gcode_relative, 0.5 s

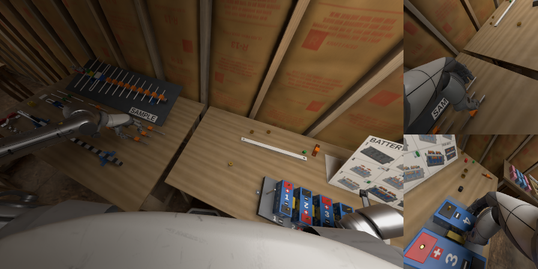R 184 -589 96, 9 9 -99, -35 -93 -11, 45, tips 14 20 134, 27 81 136, 8 81 135, -11 46 60. L 489 400 193, 0 0 -100, -73 69 0, 55, tips 13 -16 134, 26 -86 135, 7 -86 135, -11 -43 71. Base. Head 5 55. Camera 123 6 760, 57 5 -82, 9 -100 0

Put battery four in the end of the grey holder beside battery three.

T1 G91 G1 X0.0 Y0.0 Z0.0 A0.0 B0.0 C0.0 S54.3
T1 M100 (thumb) -6.3 -37.1 6.9
T1 M100 (index) 2.3 22.1 2.2
T1 M100 (middle) 1.5 22.8 3.8
T2 G91 G1 X-0.3 Y0.3 Z0.0 A0.0 B0.0 C0.0 S55.0
